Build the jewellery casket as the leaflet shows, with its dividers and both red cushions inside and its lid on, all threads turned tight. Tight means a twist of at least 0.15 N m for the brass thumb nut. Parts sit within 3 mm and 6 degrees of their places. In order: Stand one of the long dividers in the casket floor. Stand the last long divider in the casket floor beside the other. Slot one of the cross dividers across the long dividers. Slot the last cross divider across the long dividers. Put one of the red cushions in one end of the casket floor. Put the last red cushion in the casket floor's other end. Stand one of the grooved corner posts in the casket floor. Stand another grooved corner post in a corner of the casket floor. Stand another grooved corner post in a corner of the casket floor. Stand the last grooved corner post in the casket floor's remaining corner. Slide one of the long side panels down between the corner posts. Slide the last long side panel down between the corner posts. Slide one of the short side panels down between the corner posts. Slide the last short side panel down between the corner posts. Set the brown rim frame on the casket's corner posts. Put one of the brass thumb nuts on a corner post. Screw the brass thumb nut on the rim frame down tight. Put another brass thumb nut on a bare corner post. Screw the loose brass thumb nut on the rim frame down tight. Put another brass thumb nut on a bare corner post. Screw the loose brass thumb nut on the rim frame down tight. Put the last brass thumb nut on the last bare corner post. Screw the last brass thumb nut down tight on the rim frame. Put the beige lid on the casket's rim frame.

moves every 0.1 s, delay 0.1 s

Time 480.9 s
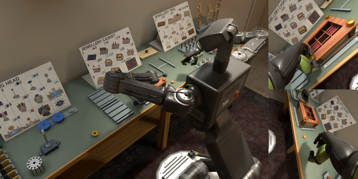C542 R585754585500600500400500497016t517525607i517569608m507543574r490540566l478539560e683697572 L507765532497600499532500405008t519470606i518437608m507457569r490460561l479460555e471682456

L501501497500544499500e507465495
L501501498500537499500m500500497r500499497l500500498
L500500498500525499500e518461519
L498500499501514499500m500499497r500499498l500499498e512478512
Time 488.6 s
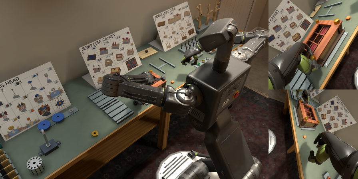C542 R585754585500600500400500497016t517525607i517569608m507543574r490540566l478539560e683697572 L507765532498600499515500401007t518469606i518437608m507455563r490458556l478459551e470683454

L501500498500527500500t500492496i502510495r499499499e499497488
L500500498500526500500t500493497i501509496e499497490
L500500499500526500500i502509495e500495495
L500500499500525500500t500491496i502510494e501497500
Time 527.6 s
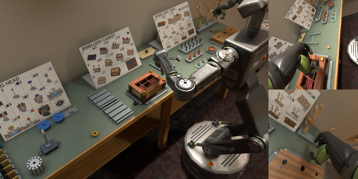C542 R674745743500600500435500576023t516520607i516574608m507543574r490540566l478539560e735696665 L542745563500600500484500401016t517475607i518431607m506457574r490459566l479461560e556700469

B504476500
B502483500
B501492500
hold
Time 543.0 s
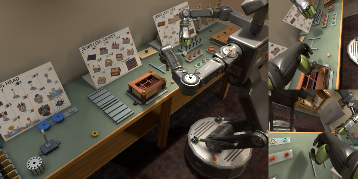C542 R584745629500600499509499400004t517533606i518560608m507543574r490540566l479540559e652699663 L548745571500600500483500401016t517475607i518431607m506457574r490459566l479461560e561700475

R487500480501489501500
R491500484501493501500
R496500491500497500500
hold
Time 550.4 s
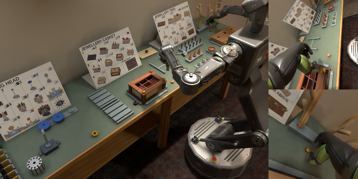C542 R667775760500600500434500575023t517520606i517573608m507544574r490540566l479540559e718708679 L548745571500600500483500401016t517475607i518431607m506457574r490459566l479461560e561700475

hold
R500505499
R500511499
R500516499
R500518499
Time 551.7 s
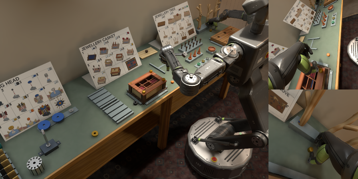C542 R666781761495600504434494575022t517520606i517571605m507544574r490540566l479540559e715714678 L548745570500600501483501401016t517475607i518431607m506457574r490459566l479461560e561699475

Ri499505507
Ri498506507
Ri498506507
Ri498507507
hold
Ri498508506
R502523498t500504500i499501503
R502515498t500503499i500499500
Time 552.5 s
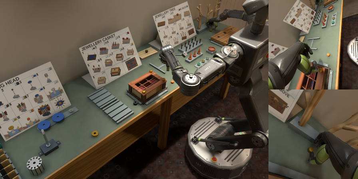C542 R666781761495600505434493575021t517521606i517571608m507544574r490540566l479540559e715714678 L548745570500600501483501401016t517475607i518431607m506457574r490459566l479461560e561699476

R502507497t500505499i501495499m500500498r500501498l500500498e499490503
R502499498t500507498i501492497m500500497r500500497
R501492498i501492498m500500497r500500497l501500497
R501488498t501505499m500500497r500500497l501501498
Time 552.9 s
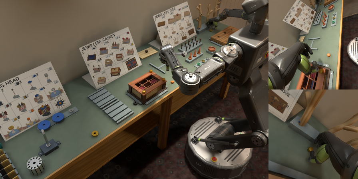C542 R667780760499600501434499575011t517528605i518564605m507544571r490540563l479540557e717710679 L548745571500600500484500401016t517475607i518431607m506457574r490459566l479461560e561700475

R501488498t500496502i499505503m499500503r500500502l500499502
R501493498i499507503r500500502l500499503
Rm500500504
Rr500500502
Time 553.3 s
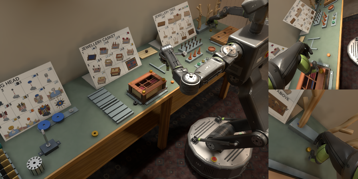C542 R667776760500600500434500575016t517525606i517569608m506543574r490540564l479539559e718708679 L548745571500600500483500401016t517475607i518431607m506457574r490459566l479461560e561700475

Rl500500501
hold
hold
hold
R501500499500504501500
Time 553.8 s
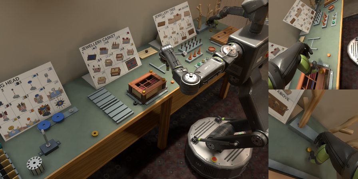C542 R667776760500600500434500575017t517525607i517570608m506543574r490540566l478539560e717708679 L548745571500600500483500401016t517475607i518431607m506457574r490459566l479461560e561700475

R500500499500507502500
R500501499500511503500
R500501499499514503500
R501500499499516504500
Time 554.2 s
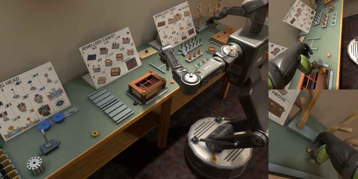C542 R667777760497600500444498583017t517524607i517570608m506543574r490540566l478539560e720707678 L548745571500600500483500401016t517475607i518431607m506457574r490459566l479461560e561700475

R500500499499517504500
R500500499499518504500e501488501
R500501499499518504500
R500500499499518504500
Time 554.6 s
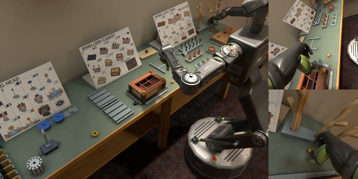C542 R667777760492600500467497594017t517524607i517570608m506543574r490540566l478539560e720703679 L548745571500600500483500401016t517475607i518431607m506457574r490459566l479461560e561700475

R500501498499519504500
R500501498499519504500
R500501498499518504500
R500500499499518505500
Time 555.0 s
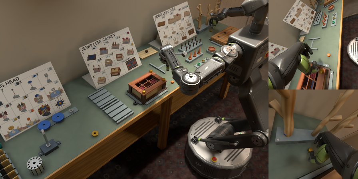C542 R667777759486599502497498600017t517524607i517570608m506543574r490540566l478539560e720702679 L548745571500600500483500401016t517475607i518431607m506457574r490459566l479461560e561700475

R500501499499518505500
R500501498499516504500
R500501498499514503500
R501501499499510502500
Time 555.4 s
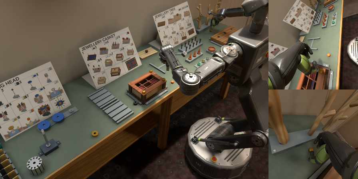C542 R667777759481598505519499598017t517524607i517570608m506543574r490540566l478539560e718702679 L548745571500600500483500401016t517475607i518431607m506457574r490459566l479461560e561700475

R501501499500507501500
hold
R500501499500501500500
hold
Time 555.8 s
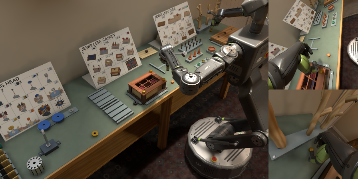C542 R667777759480598506528500596017t517524607i517570608m506543574r490540566l478539560e718702679 L548745571500600500483500401016t517475607i518431607m506457574r490459566l479461560e561700475

hold
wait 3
R500502499
R501504499
R502505500
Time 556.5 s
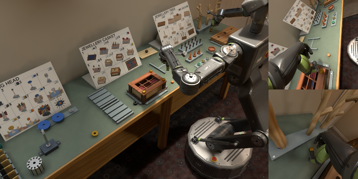C542 R667778759480598506528500596017t517524607i517570608m506543574r490540566l478539560e717702679 L548745571500600500483500401016t517475607i518431607m506457574r490459566l479461560e561700475

R502506500
R501506500500500501500e497498501
R501506500
R501506500
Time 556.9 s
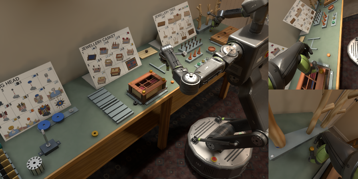C542 R667780759480598506528500596017t517524607i517570608m506543574r490540566l478539560e716703679 L548745571500600500483500401016t517475607i518431607m506457574r490459566l479461560e561699475

R501507500
R501506500
R501506499
R501506499
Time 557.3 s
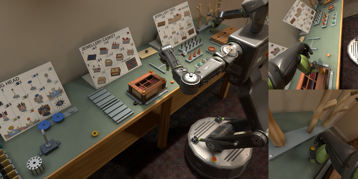C542 R667783759480598506528500596017t517524607i517570608m506543574r490540566l478539560e716704679 L548745571500600500483500401016t517475607i518431607m506457574r490459566l479461560e561699475

R501506500
R500506500
R500506499
R500506499
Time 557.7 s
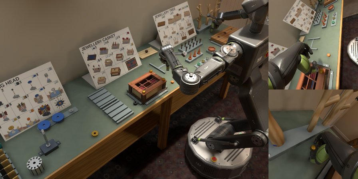C542 R667785759480598506528500596017t517524607i517570608m506543574r490540566l478539560e715705679 L548745571500600500483500401016t517475607i518431607m506457574r490459566l479461560e561699475

R501506500
R500505500
hold
hold
